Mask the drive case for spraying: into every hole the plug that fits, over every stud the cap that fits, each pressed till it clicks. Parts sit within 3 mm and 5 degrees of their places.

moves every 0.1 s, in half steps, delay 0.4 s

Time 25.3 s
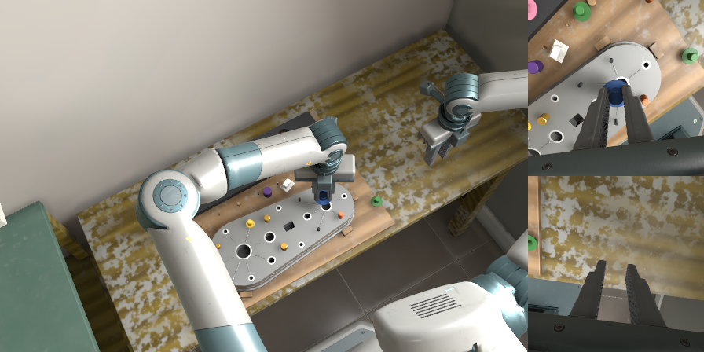C564 R582795406500600500588500548028e659700384 L508795380500600501600500500019e435704336

L387500432500466500500e412496408
L390500433500466500500e417498405
L397500436498466501500e424504409
L407502443498468501500e437504417
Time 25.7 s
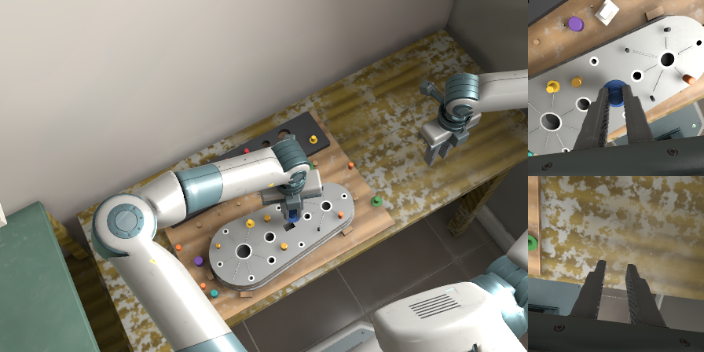C564 R582795406500600500588500548028e659700384 L489795369500600500598500519019e419702322

L429504457498472501500
L449508469498478501500
L473506482
L488504489500494500500
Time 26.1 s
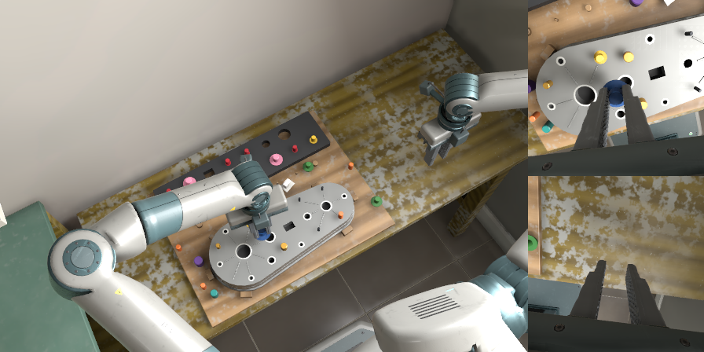C564 R582795406500600500588500548028e659700384 L471796358501600501593499537019e405702307

L497500495
hold
hold
L500516497
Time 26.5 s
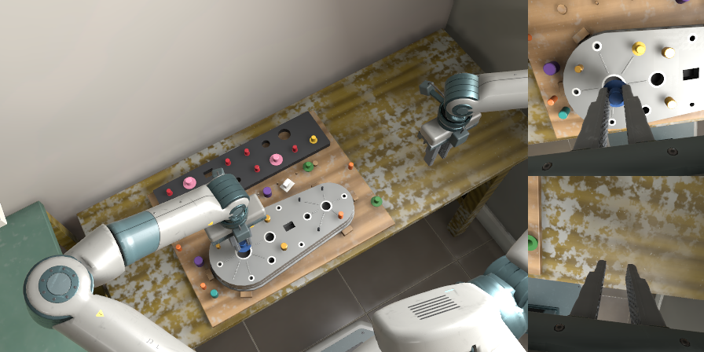C564 R582795406500600500588500548028e659700384 L463797354500600500588500548019e401703301

L500534497
L500542497
L500536497
L500526497
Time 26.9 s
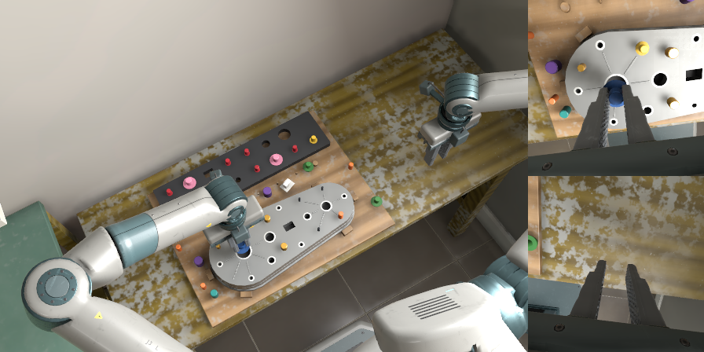C564 R582795406500600500588500548028e659700384 L463797354500600500587500548019e401703301

L500522497
L500526497
L499532498e500518510
L499536498e501518512
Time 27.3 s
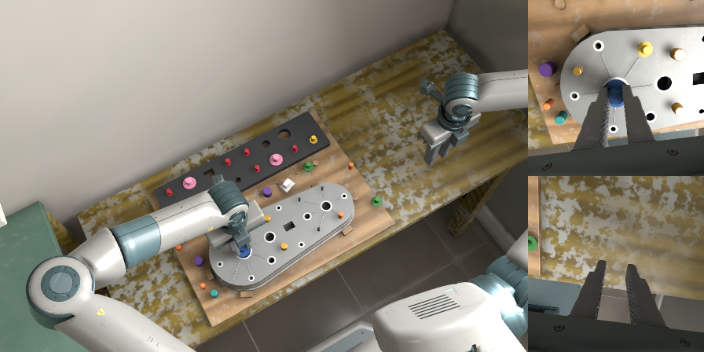C564 R582795406500600500588500548028e659700384 L463804353500600500588500548019e401707303

L499538498
L499540498
L499536498
L499524498
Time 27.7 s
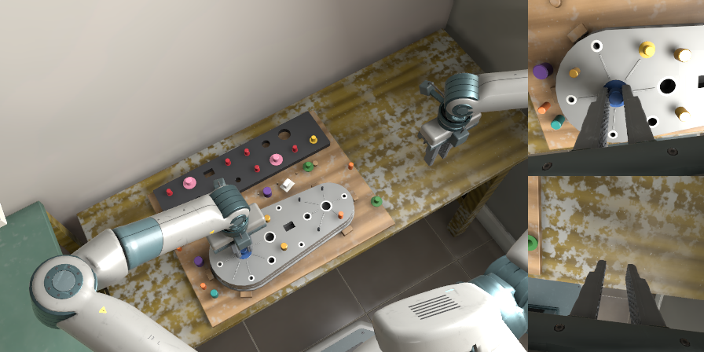C564 R582795406500600500588500548028e659700384 L463807353500600500587500548019e401709304

L499510498
L499502498
L499496498
L499494498
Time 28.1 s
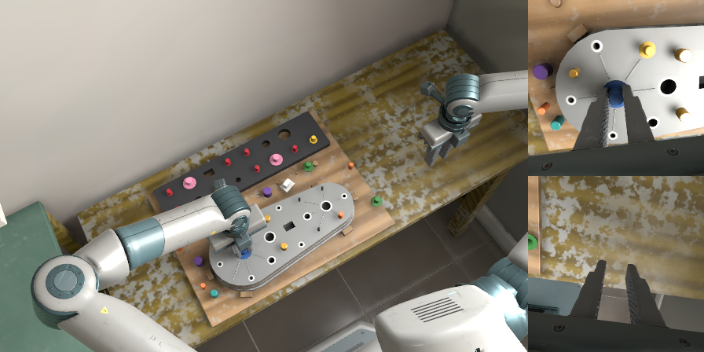C564 R582795406500600500588500548028e659700384 L463807353500600500587500549019e401709304

hold
hold
hold
L499494498500500500510
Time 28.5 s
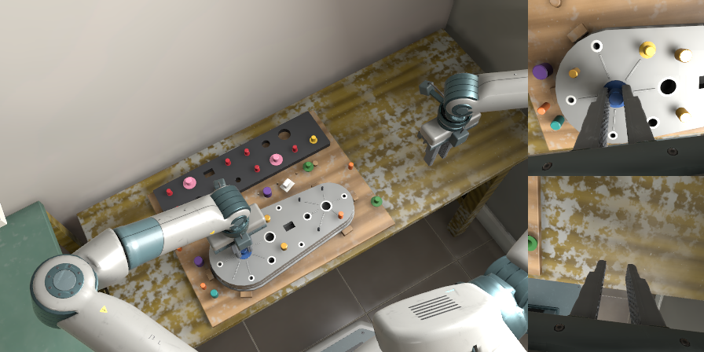C564 R582795406500600500588500548028e659700384 L463807353500600500587500549019e401709304

L499494498500500500507
hold
hold
L500496497
L500476497
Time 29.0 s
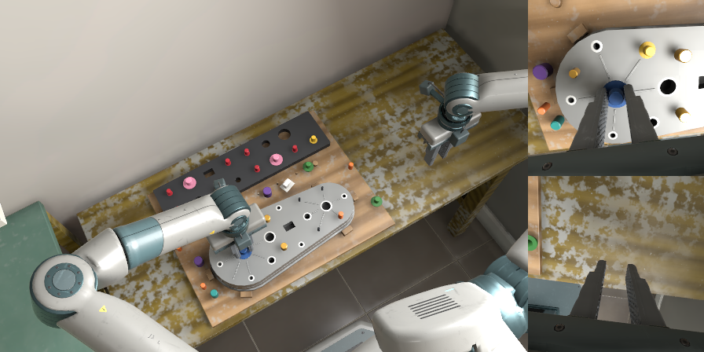C564 R582795406500600500588500548028e659700384 L463807353500600500587500549026e401709304

L494454499
L470440502
L436442506e478478447
L399458509e469492434
L374480512e462508429
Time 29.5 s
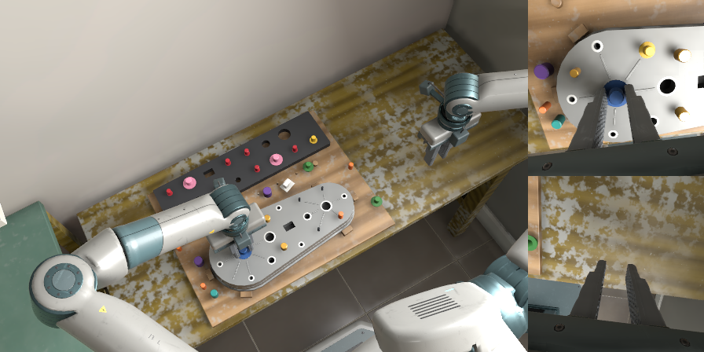C564 R582795406500600500588500548028e659700384 L463805353500600500587500549026e401707303

L359500515e461526434
L358514516e466534444
L368528514e472536456
L386538511e478536469
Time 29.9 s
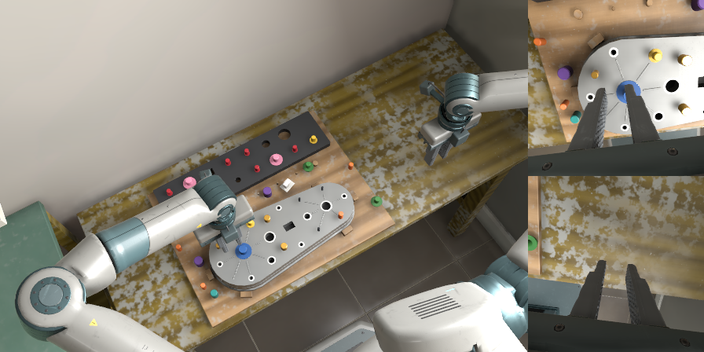C564 R582795406500600500588500548028e659700384 L452796355500600500587500549026e396705293

L420542507e487530485
L452538504
L477526502
hold
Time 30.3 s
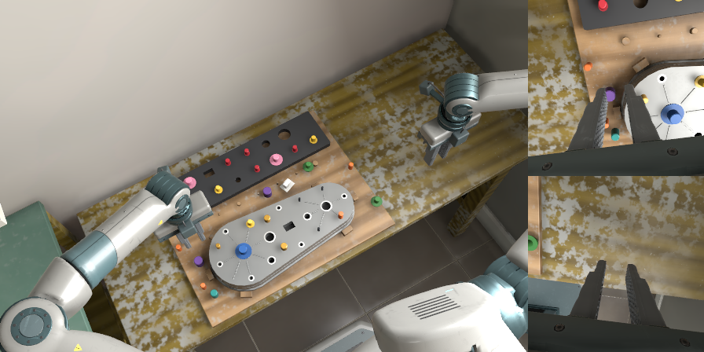C564 R582795406500600500588500548028e659700384 L430799358501600500587499549026e391710284

hold
L500500497
hold
hold
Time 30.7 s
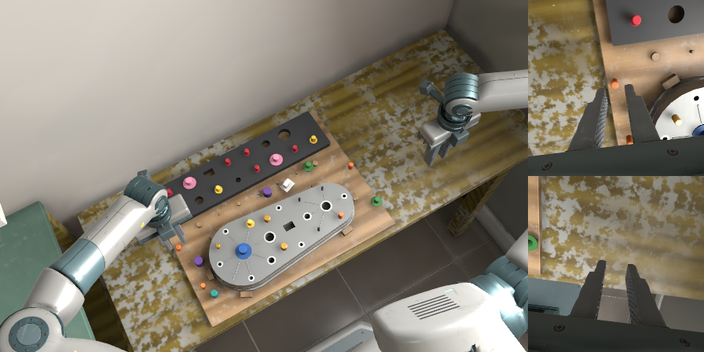C564 R582795406500600500588500548028e659700384 L421805359500600500587500548026e390713283

hold
hold
L502498499
hold
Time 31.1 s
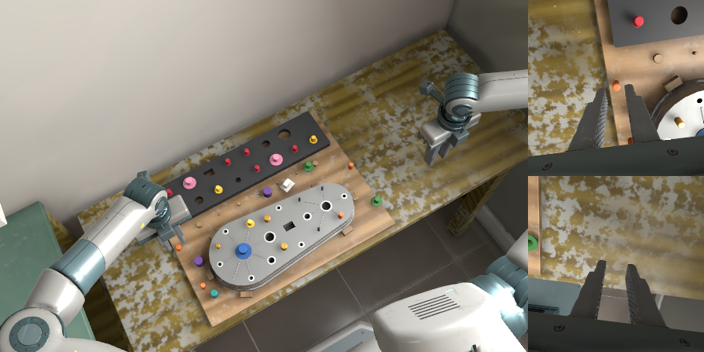C564 R582795406500600500588500548028e659700384 L421805359500600500587500549026e390713283

hold
L500522500500500500496
L500546500
L500558500
L499554498
L500534497
hold
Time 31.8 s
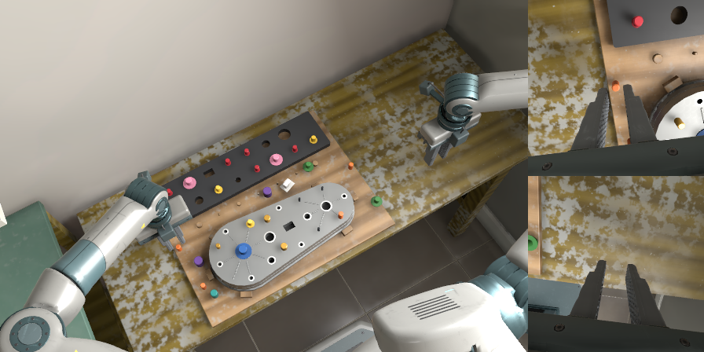C564 R582795406500600500588500548028e659700384 L421808359500600500587500549022e390715284

hold
hold
L500498500500500500478
hold
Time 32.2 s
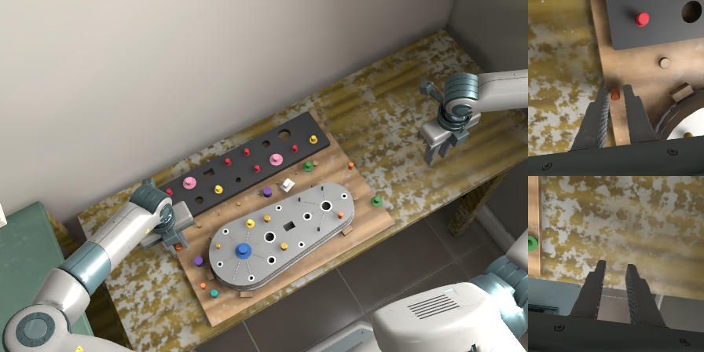C564 R582795406500600500588500548028e659700384 L421815359500600500587500549022e389719285

hold
L500498497
L500494497
L500476497
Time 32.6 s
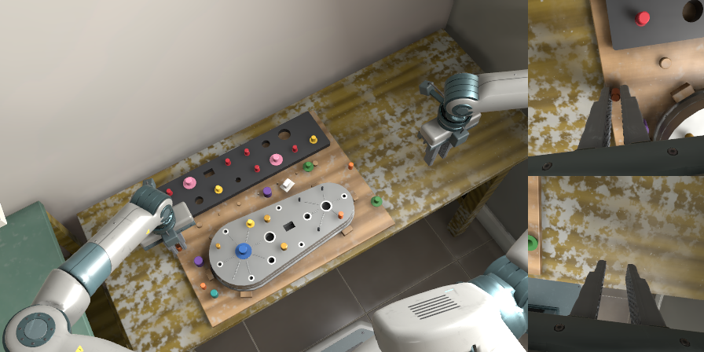C564 R582795406500600500588500548028e659700384 L421815359500600500587500549011e390719285

L504452499
L526434506e511462509
L554428518
L589434530
L615446539
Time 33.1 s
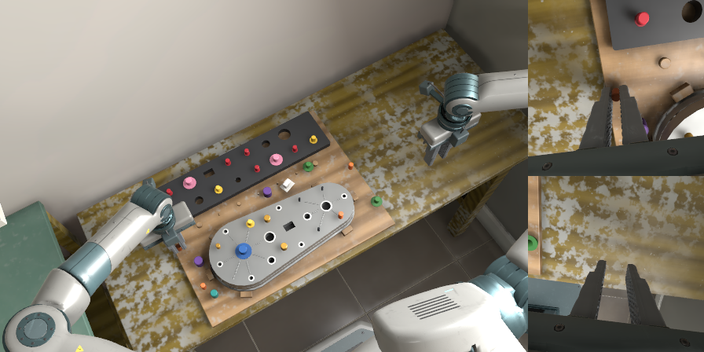C564 R582795406500600500588500548028e659700384 L421814359500600500587500549011e389718285

L631460545e554464592
L639470545e561468599
L641476545e568474601
L642482547e574482602
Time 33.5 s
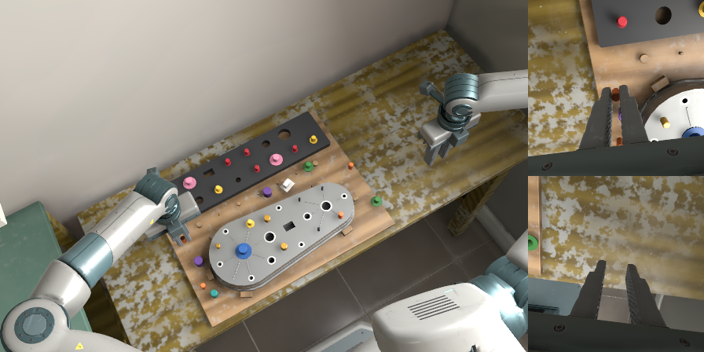C564 R582795406500600500588500548028e659700384 L430803362500600500587500549011e394711291

L642488547e581486602
L642492547e587490600
L642494547e592494597
L640496547e597500593
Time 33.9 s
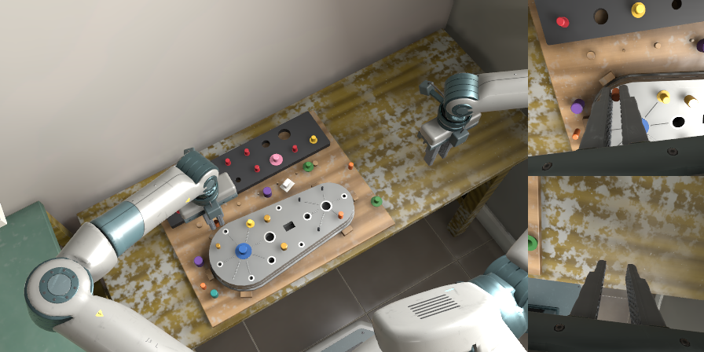C564 R582795406500600500588500548028e659700384 L453798370499600500587501549011e405705308

L629498542e594502583
L615498539e585504570
L589498530
L564498519
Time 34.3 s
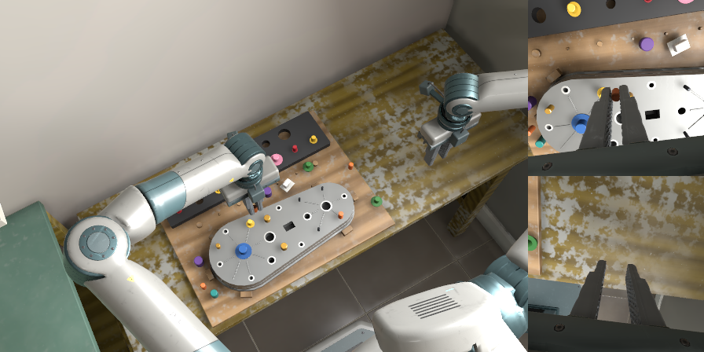C564 R582795406500600500588500548028e659700384 L477796378500600499587501549011e420704324

L536498509
L517498503
L504498499502500499500
hold
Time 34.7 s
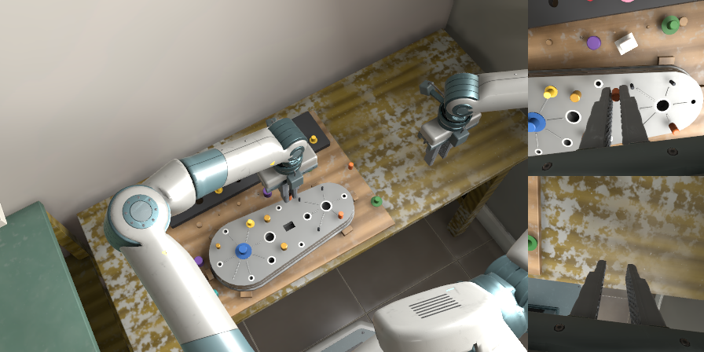C564 R582795406500600500588500548028e659700384 L495796385500600499587501549011e433704334

hold
L499498498
hold
hold
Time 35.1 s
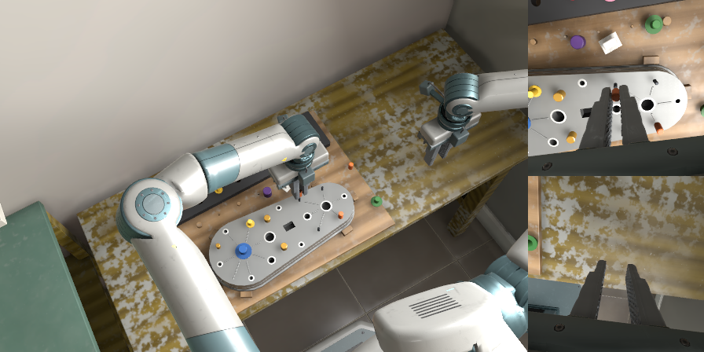C564 R582795406500600500588500548028e659700384 L498796386500600500587500549011e434704335

hold
L499498498
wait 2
L498508497
L498520497
L498528497
L499528498
L499524498
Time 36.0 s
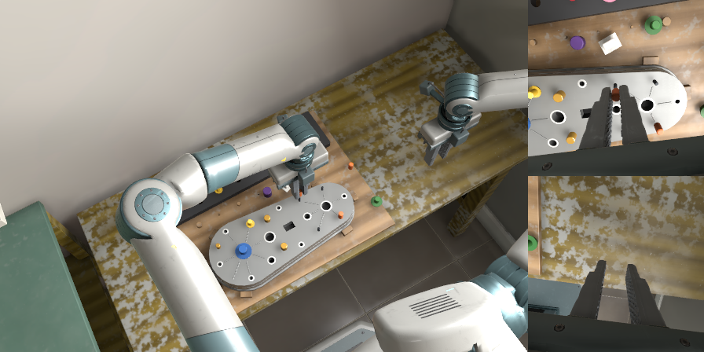C564 R582795406500600500588500548028e659700384 L498797386500600500587500549011e434704335

L499520498
L499522498
L499530498
L499534498
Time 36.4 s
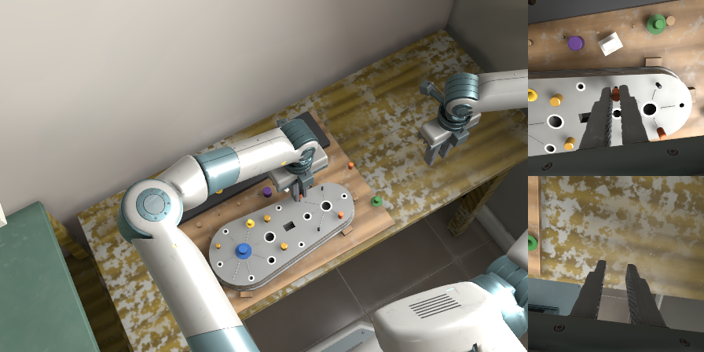C564 R582795406500600500588500548028e659700384 L498801386500600500587500549011e434707336

L499534498
L499528498
hold
L499516498
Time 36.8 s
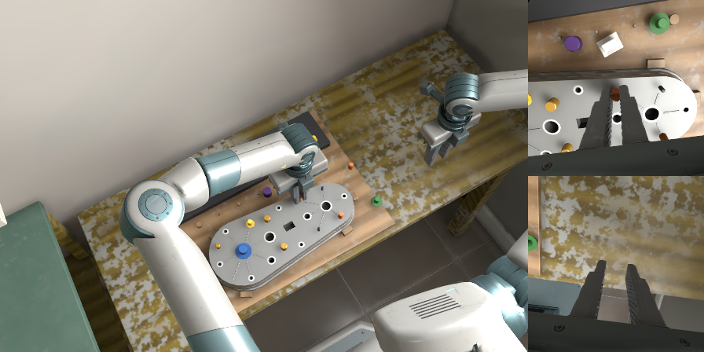C564 R582795406500600500588500548028e659700384 L498805386500600500587500549011e434710337

L499502498e504500502
L499496498e504490499
L499492498e506492501
L499490498
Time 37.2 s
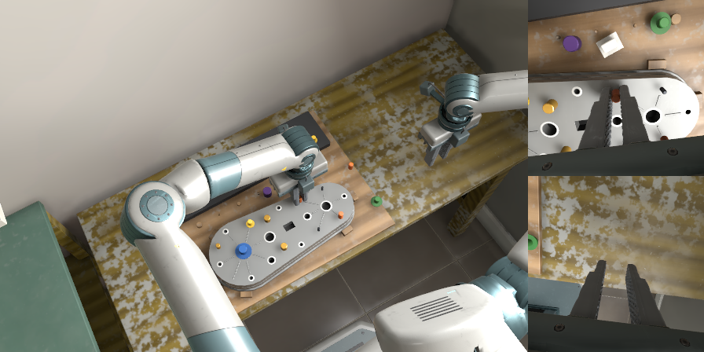C564 R582795406500600500588500548028e659700384 L498806386500600500587500549012e434711337

hold
hold
L499490498500500500512
hold
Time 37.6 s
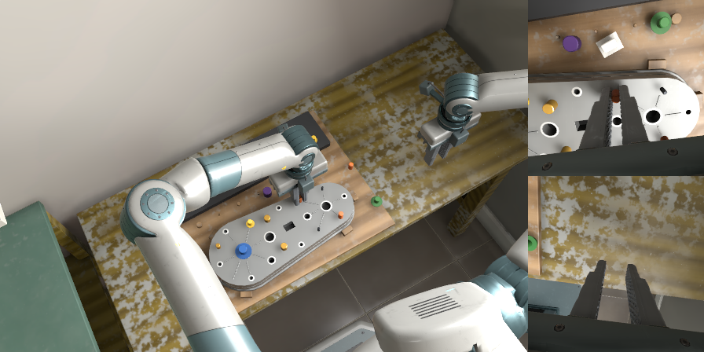C564 R582795406500600500588500548028e659700384 L498806386500600500587500549011e434709337

hold
hold
L500498497
L500478497
L501456502
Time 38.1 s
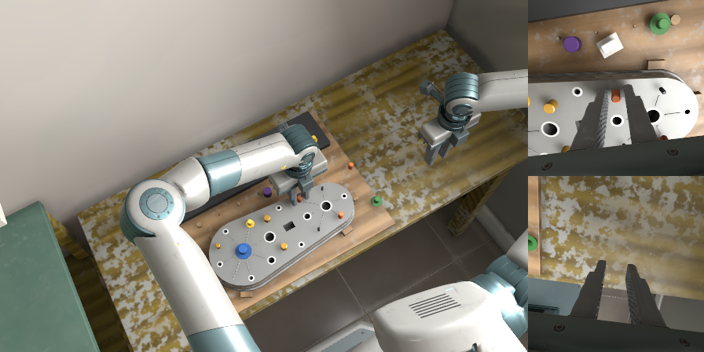C564 R582795406500600500588500548028e659700384 L498805386500600500587500549023e434709337

L506450530
L513462561
L522484594
L526502611
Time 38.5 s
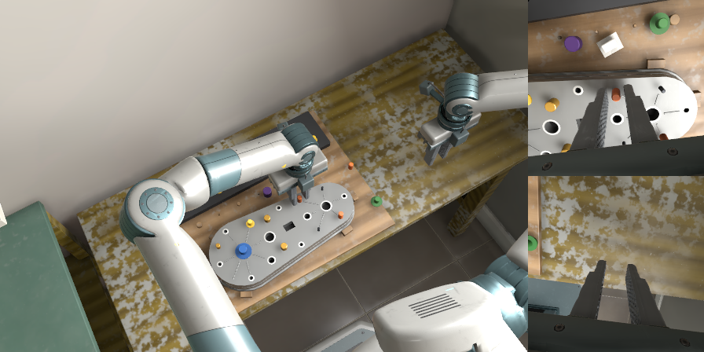C564 R582795406500600500588500548028e659700384 L498802386500600500587500549023e434707336

L527518608
L522530594
L515534567
L510534542
